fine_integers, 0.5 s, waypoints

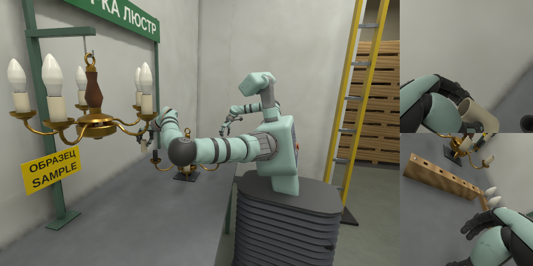R 462 -439 121, 0 0 -100, 50 87 0, 46, tips 13 10 105, 20 68 105, 5 68 106. L 621 281 216, 28 2 -96, -95 -10 -28, 25, tips 13 -21 104, 20 -59 105, 5 -58 105. Base. Camera -30 991 498, 43 -87 -24, -89 -45 2
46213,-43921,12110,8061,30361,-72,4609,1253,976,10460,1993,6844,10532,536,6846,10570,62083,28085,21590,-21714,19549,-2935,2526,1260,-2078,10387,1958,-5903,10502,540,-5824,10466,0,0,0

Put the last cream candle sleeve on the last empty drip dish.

46221,-43891,12125,8264,30284,-64,4628,1218,900,10460,1966,6843,10527,536,6852,10566,59459,23294,22806,-21675,19865,-2825,1063,1363,-2957,10169,1888,-5425,10425,533,-5409,10355,23,-98,0
